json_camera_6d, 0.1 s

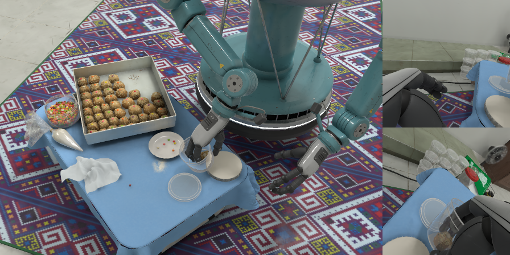R 43 74 1025, 5 65 75, -86 41 -30, 30, tips 16 24 124, 21 70 125, 4 70 126. L 225 114 1027, -74 32 59, 24 -69 68, 95, tips 15 8 124, 21 -102 125, 4 -102 126. Camera 851, 2 -70 -72
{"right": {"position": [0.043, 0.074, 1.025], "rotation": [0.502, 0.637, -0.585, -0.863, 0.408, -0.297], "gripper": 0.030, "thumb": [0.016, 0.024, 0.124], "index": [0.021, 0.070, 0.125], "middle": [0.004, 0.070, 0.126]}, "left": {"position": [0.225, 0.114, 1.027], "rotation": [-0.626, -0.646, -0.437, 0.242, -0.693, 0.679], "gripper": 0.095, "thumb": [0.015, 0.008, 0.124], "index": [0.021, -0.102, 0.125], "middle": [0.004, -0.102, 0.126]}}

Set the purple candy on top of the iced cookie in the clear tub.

{"right": {"position": [0.051, 0.070, 1.033], "rotation": [0.625, 0.576, -0.528, -0.781, 0.461, -0.422], "gripper": 0.016, "thumb": [0.015, 0.029, 0.123], "index": [0.021, 0.067, 0.125], "middle": [0.004, 0.066, 0.124]}, "left": {"position": [0.225, 0.114, 1.027], "rotation": [-0.626, -0.646, -0.437, 0.241, -0.693, 0.679], "gripper": 0.095, "thumb": [0.015, 0.008, 0.125], "index": [0.022, -0.102, 0.126], "middle": [0.004, -0.101, 0.125]}}
